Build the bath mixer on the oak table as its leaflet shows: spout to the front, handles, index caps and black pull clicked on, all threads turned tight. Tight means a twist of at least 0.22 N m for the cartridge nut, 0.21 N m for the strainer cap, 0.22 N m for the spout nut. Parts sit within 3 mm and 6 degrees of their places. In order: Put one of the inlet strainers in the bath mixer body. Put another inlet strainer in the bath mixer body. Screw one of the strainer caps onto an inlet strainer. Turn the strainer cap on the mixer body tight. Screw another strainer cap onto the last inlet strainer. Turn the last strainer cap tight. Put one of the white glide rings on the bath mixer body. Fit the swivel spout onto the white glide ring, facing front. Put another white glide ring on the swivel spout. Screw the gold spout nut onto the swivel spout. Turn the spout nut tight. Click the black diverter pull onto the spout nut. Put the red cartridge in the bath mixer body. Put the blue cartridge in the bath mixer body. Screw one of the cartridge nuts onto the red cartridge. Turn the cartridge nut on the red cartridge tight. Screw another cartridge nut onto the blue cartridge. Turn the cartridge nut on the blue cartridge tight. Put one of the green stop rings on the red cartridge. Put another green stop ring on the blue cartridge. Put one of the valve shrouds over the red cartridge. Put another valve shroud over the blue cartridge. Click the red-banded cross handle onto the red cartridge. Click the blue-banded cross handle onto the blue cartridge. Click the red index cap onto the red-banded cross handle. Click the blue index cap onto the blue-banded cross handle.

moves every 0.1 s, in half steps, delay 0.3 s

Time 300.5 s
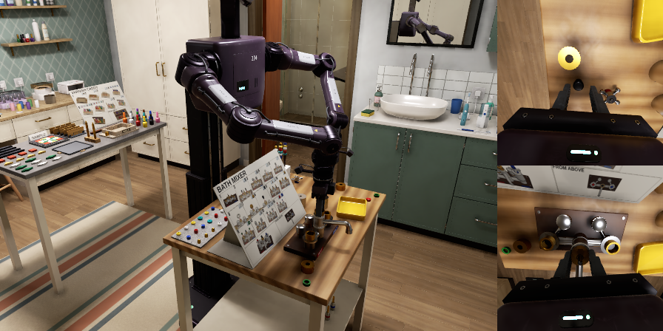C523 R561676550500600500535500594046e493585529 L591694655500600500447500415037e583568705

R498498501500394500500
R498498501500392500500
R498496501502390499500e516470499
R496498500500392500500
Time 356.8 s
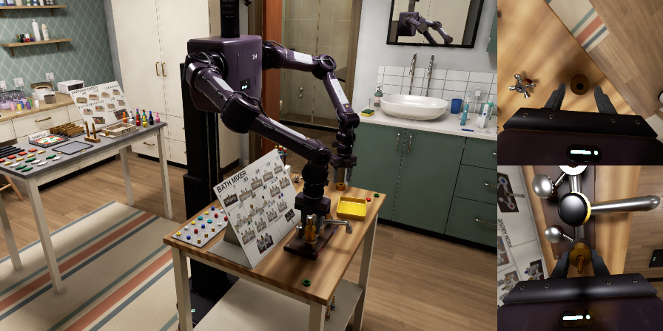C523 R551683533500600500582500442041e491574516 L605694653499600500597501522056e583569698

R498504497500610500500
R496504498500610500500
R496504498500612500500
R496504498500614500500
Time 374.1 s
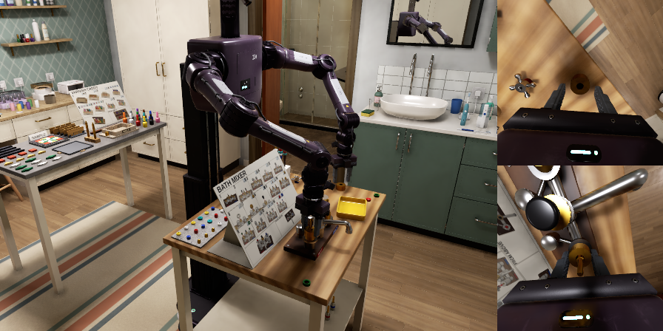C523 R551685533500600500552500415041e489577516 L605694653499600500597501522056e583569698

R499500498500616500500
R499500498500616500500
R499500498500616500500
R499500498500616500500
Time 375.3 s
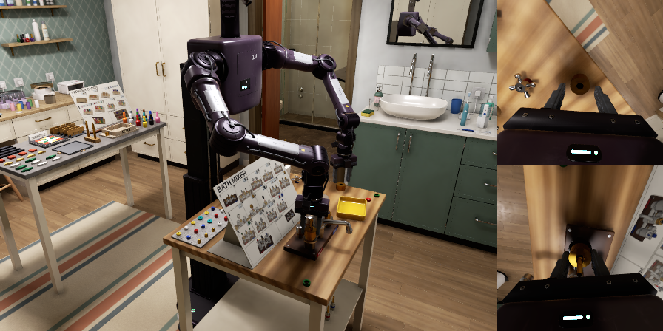C523 R551685533500600500413500550041e481593520 L605694653499600500597501522056e583569698

R499500498500616500500
R499500498500618500500
R497500499500618500500
R497500499500616500500
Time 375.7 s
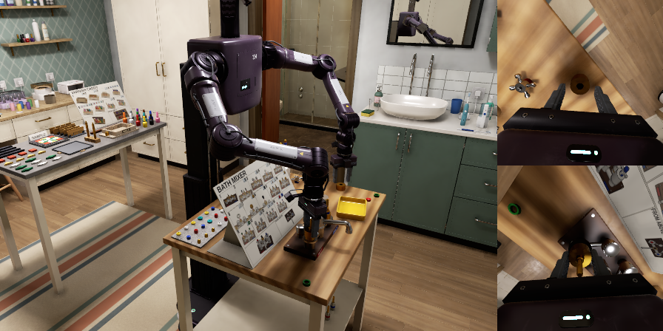C523 R551685533500600500483500598041e480598523 L606694653499600500597501522056e583569698

R497500499500590500500
R497500499500560500500
R497498499499534498500
hold
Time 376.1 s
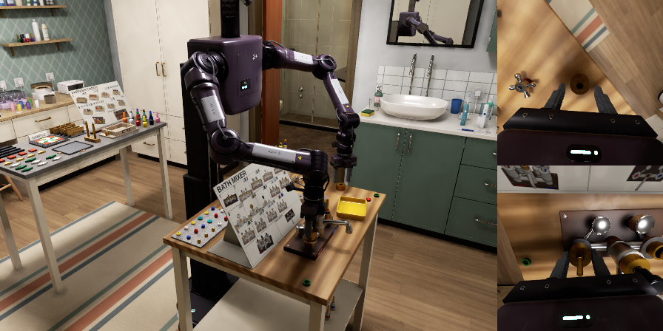C523 R551685533500600500557500582042e479602527 L606694653499600500597501522056e583569698

hold
Re508492495
Re512478485
Re515468479
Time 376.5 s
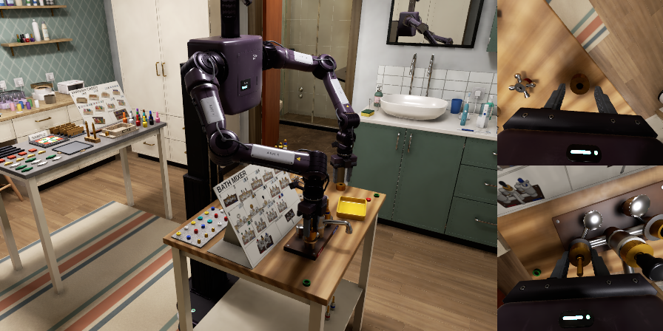C523 R551685533500600500568500574041e478603527 L606694653499600500597501522056e583569698

Re518464477
Re519464478
Re522462482
Re521462484
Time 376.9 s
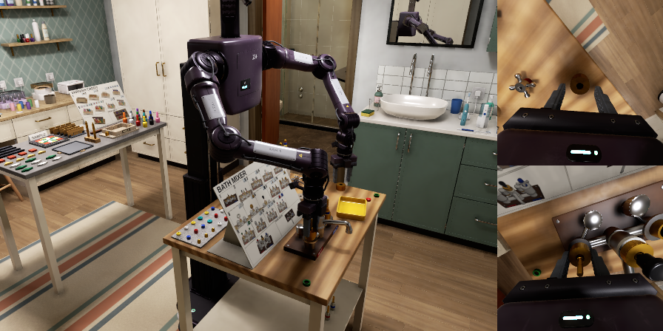C523 R551685533500600500568500573041e480597522 L605694653499600500597501522056e583569698

Re523462488
Re524462490
Re525462491
R498498501e526462493
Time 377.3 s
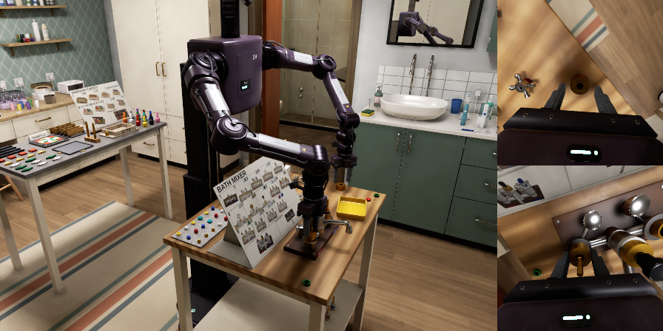C523 R551685533500600500568500573041e483588518 L606694653499600500597501522056e583569698

Re528462496
Re531462500
Re530464502
Re531462504
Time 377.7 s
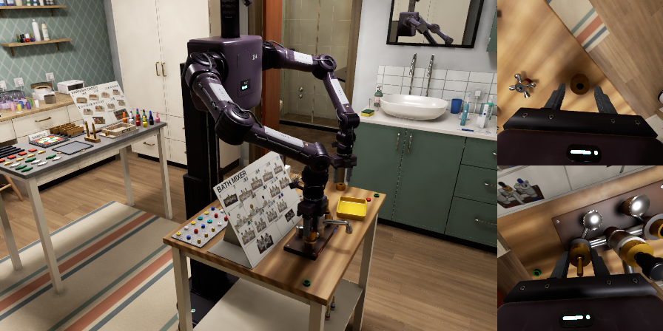C523 R551685533500600500568500573041e487582516 L605694653499600500597501522056e583569698

Re525474506
R497498499500500500500
hold
hold
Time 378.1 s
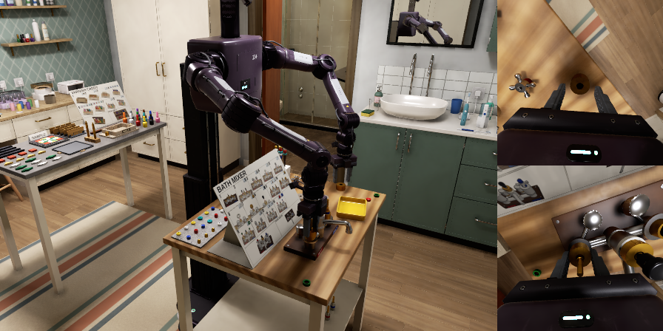C523 R551685533500600500568500573041e493571516 L606694653499600500597501522056e583569698

R497498499500500500513 L497512499
L497524499
L497528499
L499522498499500498500
L497512499
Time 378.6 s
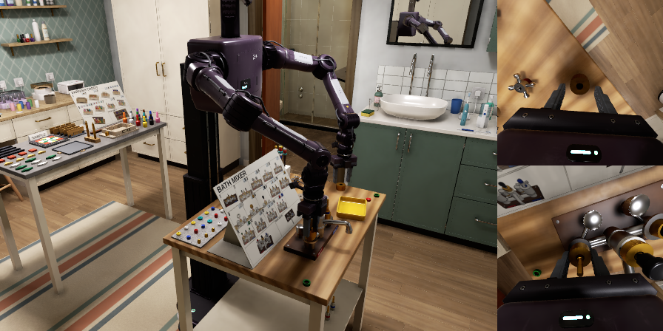C523 R551685533500600500568500573041e493571516 L606696653499600500597501522056e583571697

L497502499
R497500502
L496498500500500500480
hold
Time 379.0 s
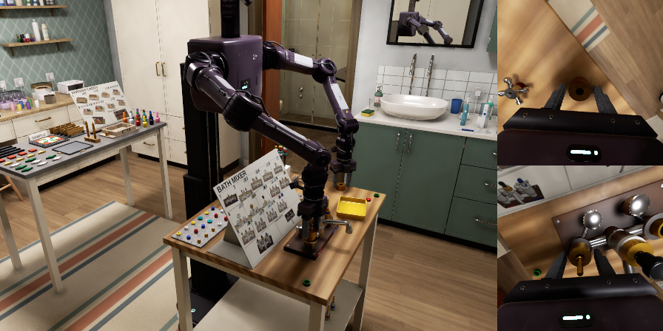C523 R551685532500600500568500573054e493571516 L606700653500600500597500522056e583573696

R497498499 L498498501
hold
hold
hold
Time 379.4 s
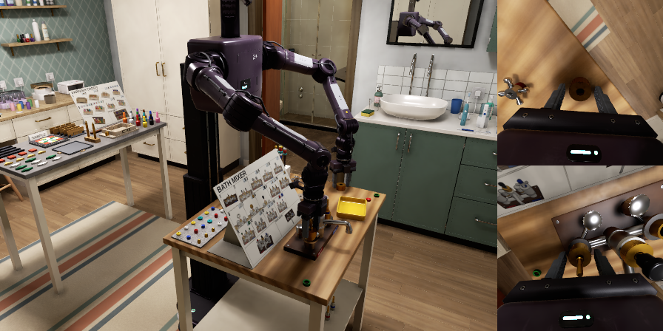C523 R551685533500600500568500573054e493572516 L605700653500600500597500522056e583573696

hold
L497498499500500500494
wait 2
R497486499 L497484499500498500500
R497472499 L496468498500496500500
R502466492 L493446488500492500500
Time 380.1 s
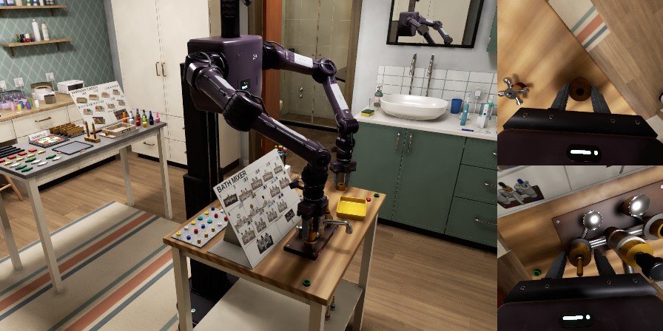C523 R551685533500600500568500573054e493571516 L606700653500600500597500522040e583573696

R507468481500500500497 L487430472500488500500e506468506
R518482461500498500500e516486507 L477424448500484500500e511470491
R529502437 L468428426502482499500e512482474
R533516418500496500500 L464438409502480499500e515490455
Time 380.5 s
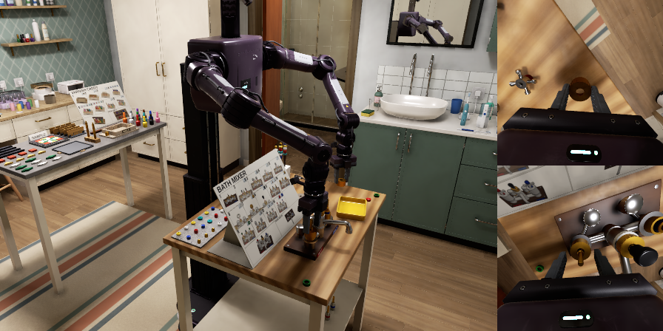C523 R552678531500600500568500573054e492568514 L604690650500600499596500528040e583567699

R526526406500496500488 L462450401500476500500e517494440
R502530405499496498500 L457458402501474502500
R474530410499496498500 L456458400500474500500
R445530419 L454458401500474500500
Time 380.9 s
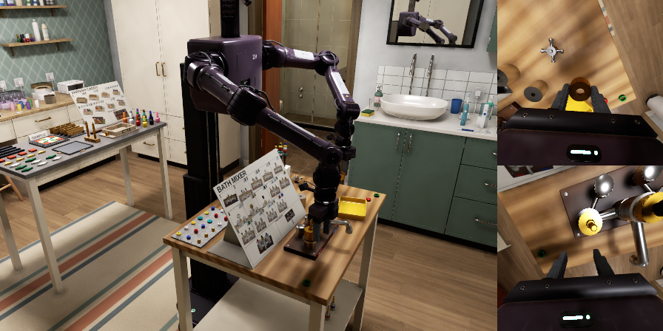C523 R558681516499600500567500575044e496568517 L598677634500600500591500541040e585564695

R428530430499498498500 L454458401500474500500
R433534445500496500500 L457458402500474500500e499498411
R449536461 L459458401498474501500e494496407
R474530481 L462460401498474501500e486500407
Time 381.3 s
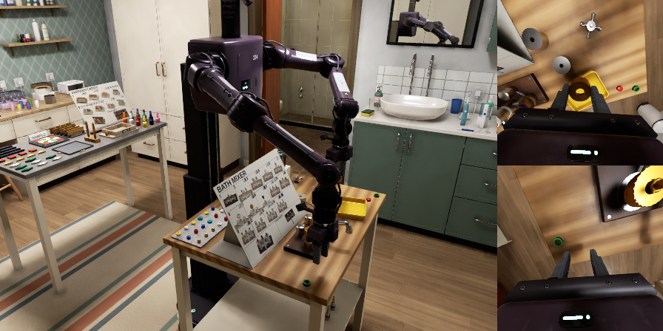C523 R550689495500600500565500576038e493574517 L588667608500600500580500560040e588565675

R490522495 L461464404500476500500e479500407
R498510504 L460470407500478500500e472498402
L461482411499480498500e466502408
L467504424497486499500e464512424
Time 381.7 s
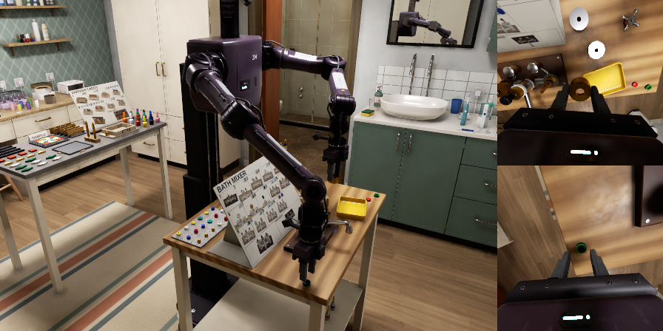C523 R543696489500600501564500577038e492578518 L579659586500600500566500575040e585564655

L475530445497490499500
L487552472500492500500
L496560490500496500500
L500548500
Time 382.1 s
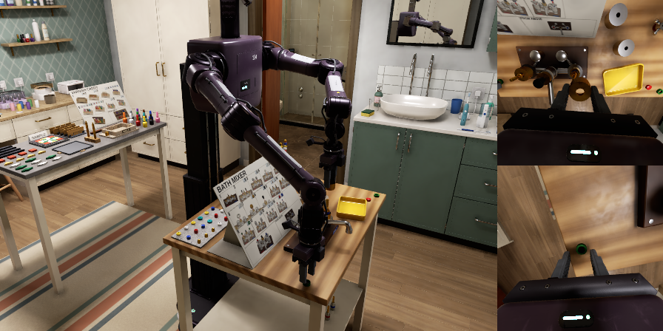C523 R542697489500600500564500577038e492578518 L572660568500600500557500582040e577567638

L498530504
L498512504
L498502504
hold
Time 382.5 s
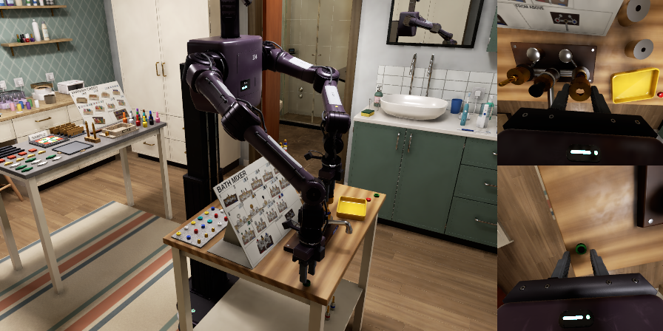C523 R543697489500600500564500577038e492578518 L571671566500600500555500583040e574573635

hold
hold
L500498504
hold
L500498504
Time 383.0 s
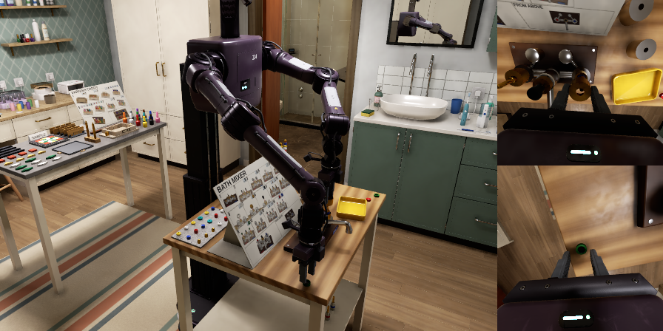C523 R543697489500600500564500577038e492578518 L571671566500600500555500583040e574573635

R497496507 L500498507
hold
L500498504
R498496504
hold
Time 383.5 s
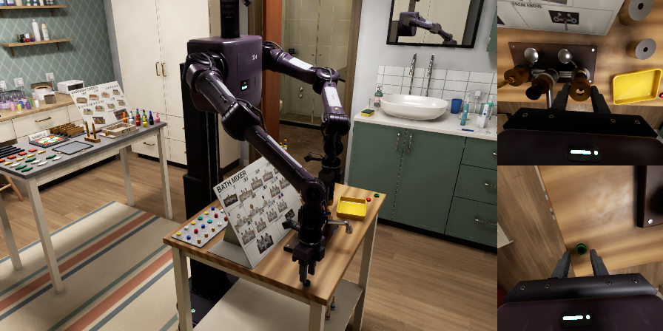C523 R543697489500600500564500577038e491578518 L572671567500600500555500583040e574573635

hold
L498500504
L499502506
L500506504
L499508503
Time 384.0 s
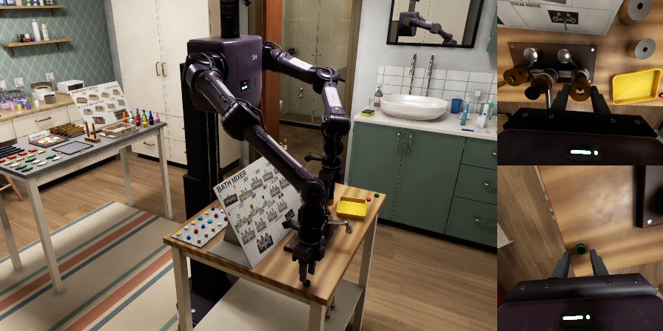C523 R543697489500600500564500577038e491578517 L572672567500600500555500583040e574573635

L498508504
L498508504
L499508503
L498508504
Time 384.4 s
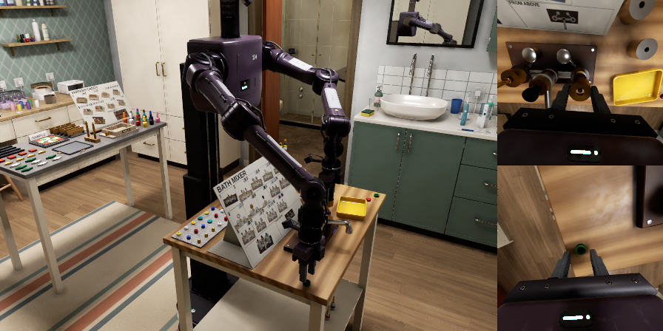C523 R543697489500600500564500577038e491578517 L572673567500600500555500583040e573574635

L499508506
L499510503
L499508503
L498508504
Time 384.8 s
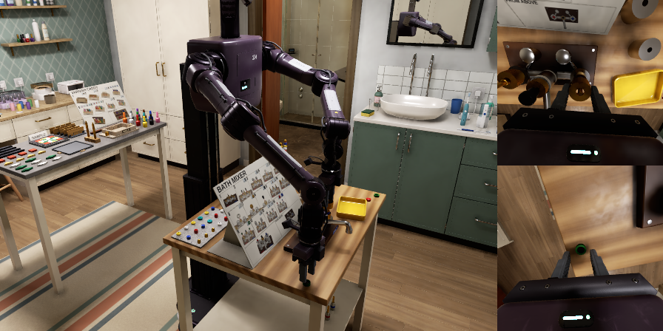C523 R543697489500600500564500577038e491578517 L572676567500600500555500583040e573575635

L499508503
L499508503
L498508504
L498508504
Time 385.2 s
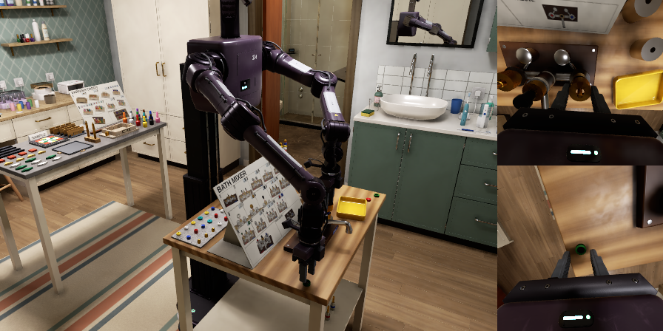C523 R543697489500600500564500577038e491578517 L572678567500600500555500583040e572577634

L498508504
L500508504
L500508504
L498508504
